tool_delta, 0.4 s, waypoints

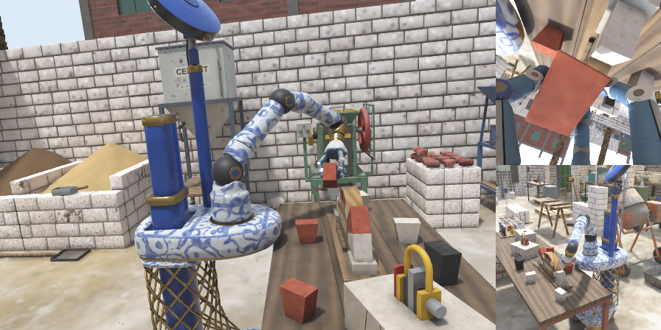R 315 323 1338, -24 74 -63, 94 1 -34, 41, tips 0 -45 147, 14 15 142, -13 15 143. Base. Camera 524, -2 19 98, 100 8 0

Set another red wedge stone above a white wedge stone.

R498544521484482485485t500534489i493483493m508482493 B500500500
